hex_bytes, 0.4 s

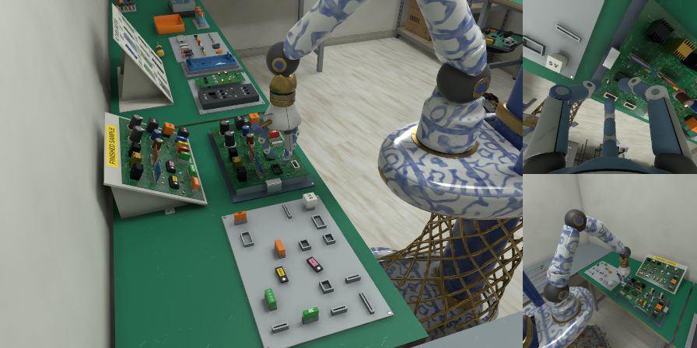R 42 596 840, 0 100 -2, -29 2 96, 29, tips 0 -22 147, 20 11 147, -20 11 147. Base. Camera 697, -1 62 79, 100 2 0

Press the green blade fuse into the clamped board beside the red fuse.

8F335981C7F5800802CBD800800800800800800800800800800800800
